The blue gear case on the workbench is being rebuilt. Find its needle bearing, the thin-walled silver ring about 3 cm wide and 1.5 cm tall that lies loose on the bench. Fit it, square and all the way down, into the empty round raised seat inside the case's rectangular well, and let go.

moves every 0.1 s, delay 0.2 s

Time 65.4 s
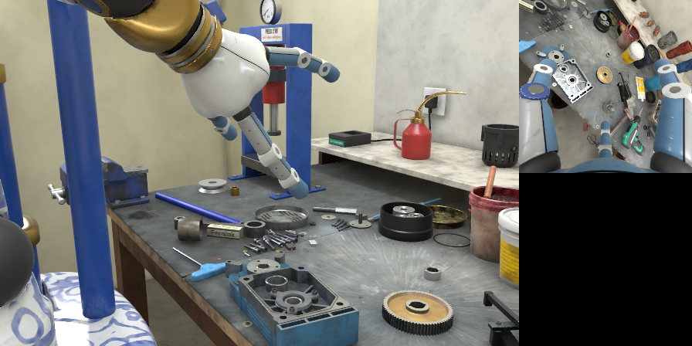C515 R506522388555559559579487440142t500418647i571541647m429541647e401477389

hold
R504502503499498500500t500506500i495497500m505497500
R509506508496495499500t500512500i490494500m510494500
R518512515493492498500t500511500i490494500m510494500
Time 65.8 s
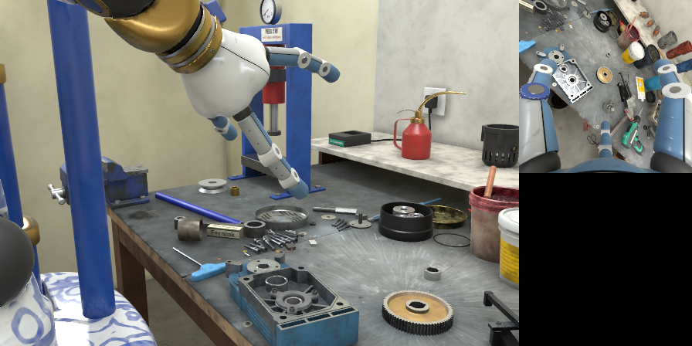C515 R507522389553560559580487442141t500421647i568539647m432539647e402477389

R526517521490488497500t500509499i491495499m509495499
R532521526488485497500t500506500i491495500m509495500
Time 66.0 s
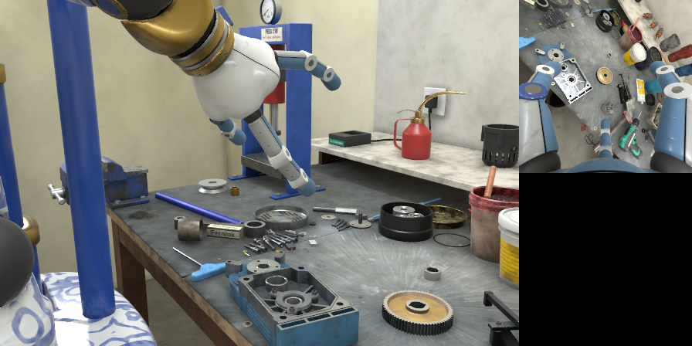C515 R510524392551562559583483446127t500429647i562536647m438536647e405477388

R535523529486483496500t500505500i490495500m510495500
R536523530486482496500t500506500i490494500m510494500
